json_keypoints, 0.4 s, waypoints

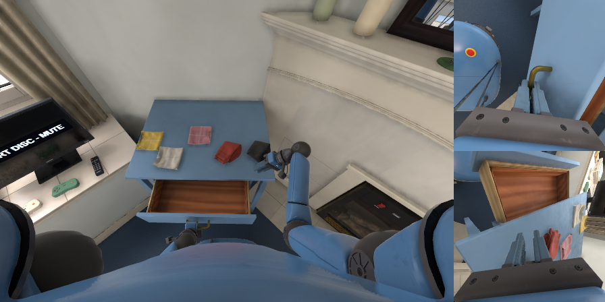R 486 -151 255, 1 67 -74, 1 74 67, 20. L 250 160 78, 41 2 -91, 91 0 41, 10. Base. Head 0 56. Camera 103 2 987, 55 0 -83, 0 -100 0
{"right": {"points": [484.7, -231.4, 344.7, 486.0, -166.2, 241.9, 486.6, -136.1, 269.0]}, "left": {"points": [201.0, 157.8, 187.4, 263.7, 160.0, 84.0, 236.4, 160.0, 71.8]}, "base": [0.0, 0.0, 0.000], "head": [0.000, 0.981]}

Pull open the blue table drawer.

{"right": {"points": [483.6, -232.3, 345.0, 485.1, -167.0, 242.4, 485.7, -136.9, 269.5]}, "left": {"points": [163.9, 156.2, 189.1, 215.6, 156.4, 80.4, 196.9, 156.6, 73.3]}, "base": [0.0, -0.1, 0.000]}
